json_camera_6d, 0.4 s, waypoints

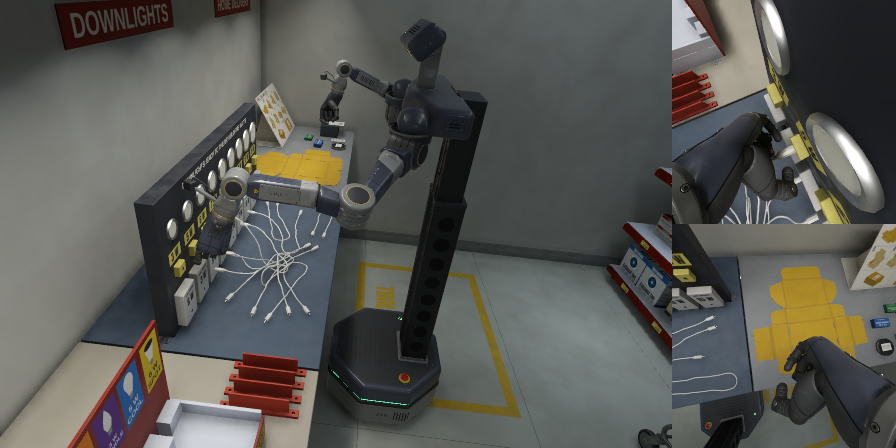R -22 -435 1821, 16 99 -3, -69 14 71, 10, tips 17 29 106, 18 65 108, 6 43 75, -10 41 66, -21 39 59. L -365 67 1147, -40 36 84, 19 -87 46, 26, tips 15 -19 108, 16 -77 110, 7 -44 68, -10 -42 61, -22 -39 54. Base. Camera 850, 8 -86 -50
{"right": {"position": [-0.022, -0.435, 1.821], "rotation": [-0.707, 0.093, -0.701, -0.688, 0.136, 0.713], "gripper": 0.010, "thumb": [0.017, 0.029, 0.106], "index": [0.018, 0.065, 0.108], "middle": [0.006, 0.043, 0.075], "ring": [-0.010, 0.041, 0.066], "little": [-0.021, 0.039, 0.059]}, "left": {"position": [-0.365, 0.067, 1.147], "rotation": [-0.895, -0.344, -0.282, 0.190, -0.869, 0.457], "gripper": 0.026, "thumb": [0.015, -0.019, 0.108], "index": [0.016, -0.077, 0.110], "middle": [0.007, -0.044, 0.068], "ring": [-0.010, -0.042, 0.061], "little": [-0.022, -0.039, 0.054]}, "base": [0.000, 0.000, 0.000]}

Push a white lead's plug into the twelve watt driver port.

{"right": {"position": [-0.022, -0.435, 1.821], "rotation": [-0.707, 0.093, -0.701, -0.688, 0.136, 0.713], "gripper": 0.009, "thumb": [0.018, 0.030, 0.106], "index": [0.017, 0.065, 0.108], "middle": [0.006, 0.043, 0.074], "ring": [-0.010, 0.040, 0.066], "little": [-0.021, 0.039, 0.059]}, "left": {"position": [-0.290, 0.067, 1.132], "rotation": [-0.898, -0.365, -0.245, 0.220, -0.856, 0.469], "gripper": 0.048, "thumb": [0.016, -0.003, 0.124], "index": [0.015, -0.091, 0.126], "middle": [0.007, -0.044, 0.073], "ring": [-0.010, -0.040, 0.065], "little": [-0.022, -0.040, 0.058]}, "base": [0.000, 0.000, 0.000]}
